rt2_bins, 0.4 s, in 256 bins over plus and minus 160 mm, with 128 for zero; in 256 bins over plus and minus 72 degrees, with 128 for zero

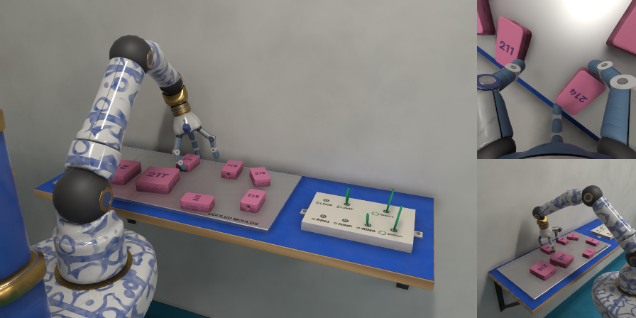R 596 23 37, 0 -35 -94, -3 94 -35, 108, tips 0 -62 147, 53 32 147, -53 32 147. Base. Camera -530 -577 584, 85 35 -40, 38 -92 0

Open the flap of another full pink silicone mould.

0 128 128 147 128 128 128 59 128 128 128 128 127 128 128 127 128 128 128 128
